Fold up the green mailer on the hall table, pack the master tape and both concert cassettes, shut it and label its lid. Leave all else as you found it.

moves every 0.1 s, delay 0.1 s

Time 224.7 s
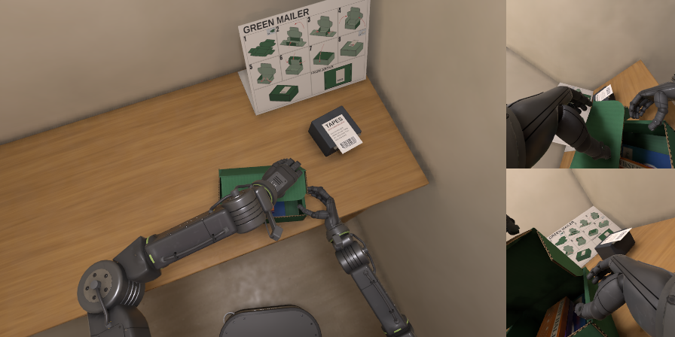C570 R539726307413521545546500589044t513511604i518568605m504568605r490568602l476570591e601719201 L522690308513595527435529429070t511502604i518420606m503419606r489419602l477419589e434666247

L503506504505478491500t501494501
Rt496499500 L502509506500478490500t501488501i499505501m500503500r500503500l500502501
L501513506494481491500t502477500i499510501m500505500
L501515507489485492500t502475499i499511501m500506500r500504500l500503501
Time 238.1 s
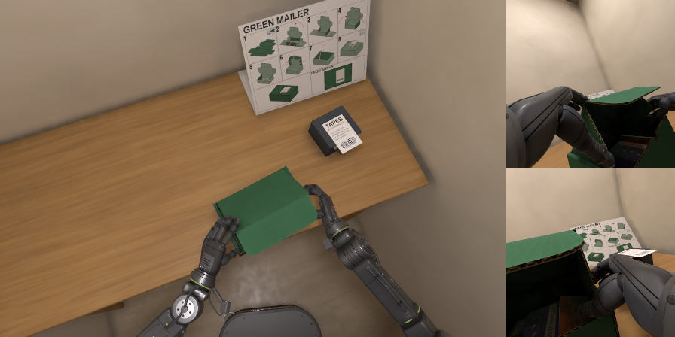C570 R536726307416544533524475594042t513513605i518566605m503569605r490572602l477565591e613709212 L488710277556554562499576435080t512511603i517410604m503410605r489410602l477412586e410699181

R508501504490489515500l500504500 L494498495i500501500
R508501505490489515500t500499500
R508502505490489515500
R509502505491489514500
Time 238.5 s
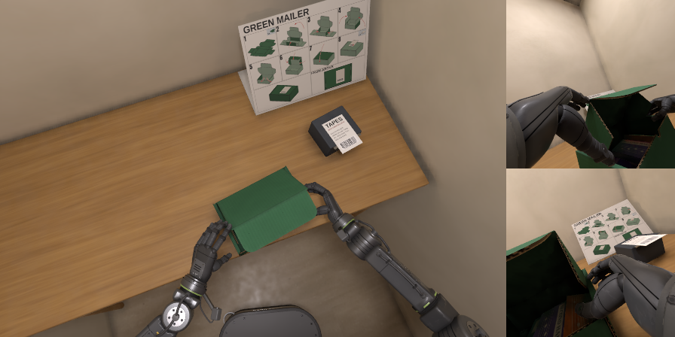C570 R538726308407532518515489598044t513511605i517568605m503568605r490568602l477569592e620698221 L486709275556554562499576435080t513511603i517412605m503410605r489410602l477412586e409698179

R508502503493491511500
Li501498499
R504500500498497503500
Rt497500500 Li501497499
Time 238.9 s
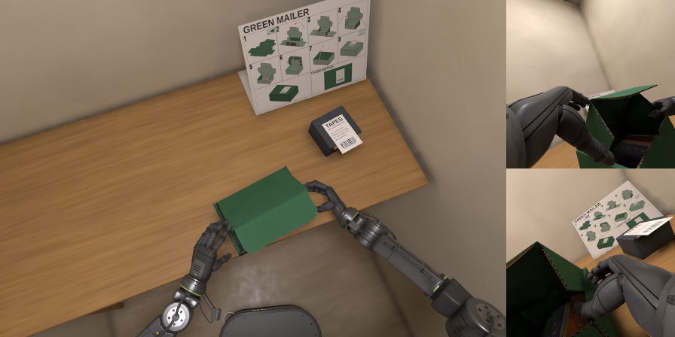C570 R540726308403521507507497600044t515511605i517568605m503568605r490568602l477569592e622692227 L485709275556554562499576435080t513511603i518413605m503410605r489410602l477412586e409698179

Rt496500500 Li500497499
R500500499t496501500 Li500497499
Rt495501499 L500499498
L489496493i500501500
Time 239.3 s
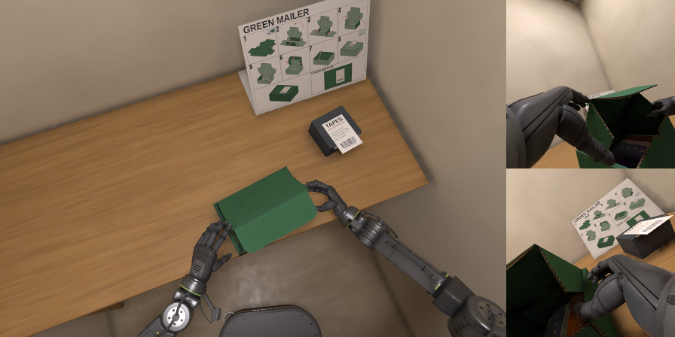C570 R540726309402521507506498600044t515511605i517568605m503568605r490568602l477569592e623691227 L485709275556554562499576435080t513511603i518410604m503410605r489410602l477412586e409698179

L475493485
Rt495500500 L472493484
L480495487
hold
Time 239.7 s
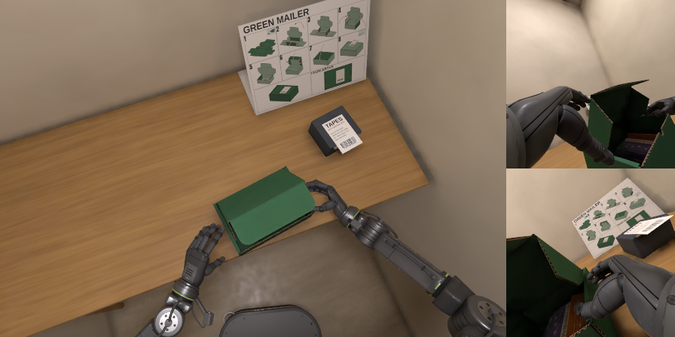C570 R540726309402521507506498600044t514511604i517568605m503568605r490568602l477569592e623691228 L480707272556554562499576435080t513511603i518411604m503410605r489410602l477412586e407695173

R500501499500500500500t495500500
hold
R500501499
hold
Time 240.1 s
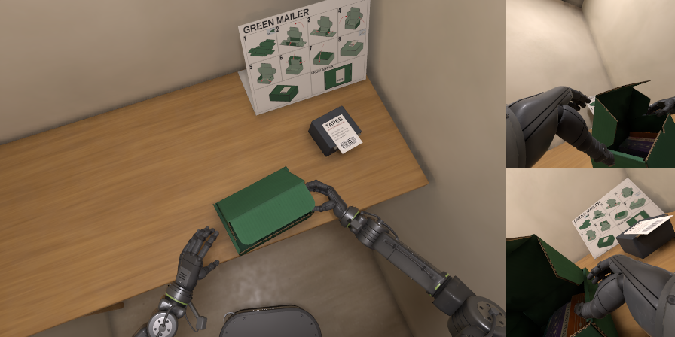C570 R540726308402521507506499600044t513511604i517568605m503568605r490568602l477569592e623691228 L478707270556554562499576435080t513511603i518411604m503410605r489410602l477412586e406694170

Rt495501499
hold
Rt494501499 L499499500
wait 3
Rt494500500
hold
B500499501
B499498502
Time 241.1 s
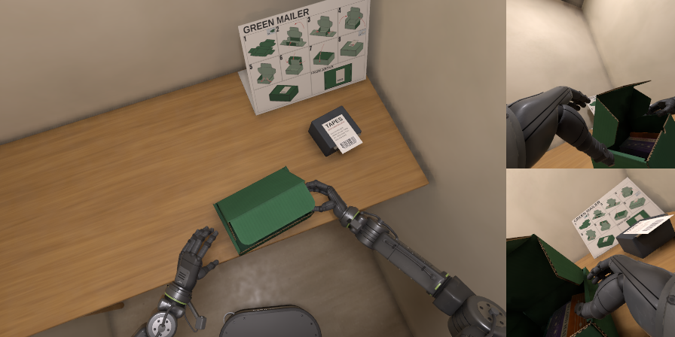C570 R540726308402521507506499600044t513511605i517568605m503568605r490568602l477569592e623691228 L477707270556554562499576435080t513511603i518411604m503410605r489410602l477412586e406694170

R501501500501501500500 B499497503
B498495504
R500501500501502500500t494500499 B498494506
B497493508
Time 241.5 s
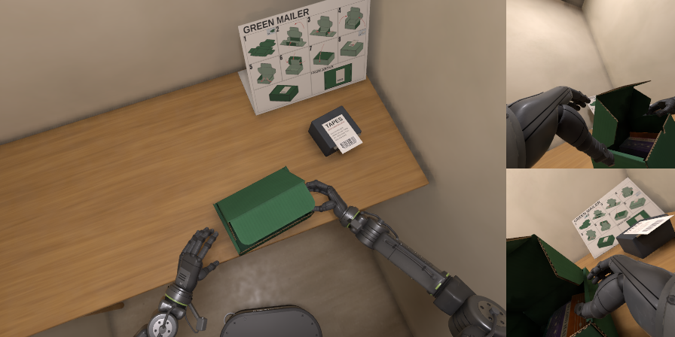C570 R540726308402521506506498600044t513511605i517568605m503568605r490568602l477569592e624692228 L478707270556554563500576435080t513511603i518411604m503410605r489410602l477412586e408694168

R501501500500502500500 B497492509
R500501500500502500500 B497490509
R500501500501503500500t493500499 B497489510
R500501501501503500500 B496489511
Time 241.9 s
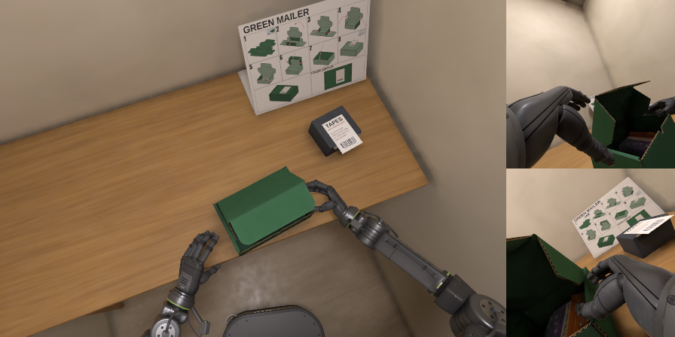C570 R540726308402521506506499600044t513511604i517568605m503568605r490568602l477569592e625693229 L479707268554554564502576435080t513511603i518411604m503410605r489410602l477412586e412694164

R501501501501503500500 B495488513
R501501501501503500500 B495487513
R501501501501504500500 B495486514
R501502502501504500500t494499500 B495485515
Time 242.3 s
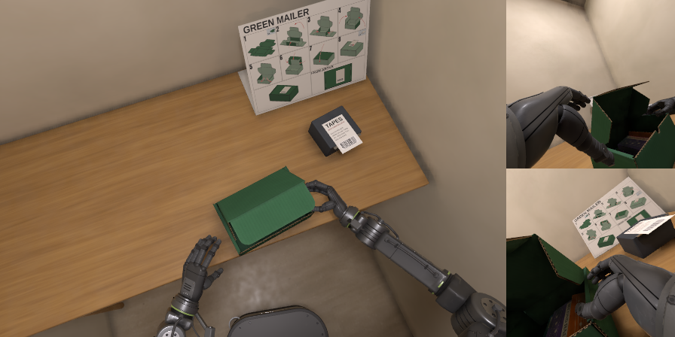C570 R540726308402521506506498600043t512512604i517568605m503568605r490568602l477569592e627695229 L480707265552554566504576435080t513511603i518411604m503410605r489410602l477412586e416694160

R501502501500504500500 B495484516
R501501501500504500500t494499500 B495484516
R501502501500504500500 B494484516
R501501502501505500500 B494484517
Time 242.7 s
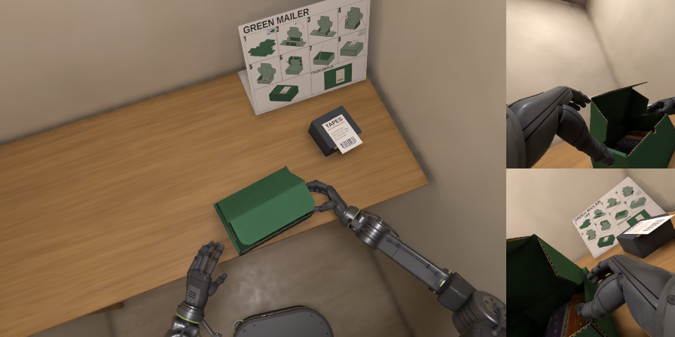C570 R540726308402521506506499600044t513511605i517568605m503568605r490568602l477569592e630697230 L482707262549554568507576435080t513511603i518411604m503410605r489410602l477412586e423694154

R501501501501505500500 B494483517
R501501501501505500500 B494483517
R501502502501504500500 B494483517
R501502502501504500500 B494483517
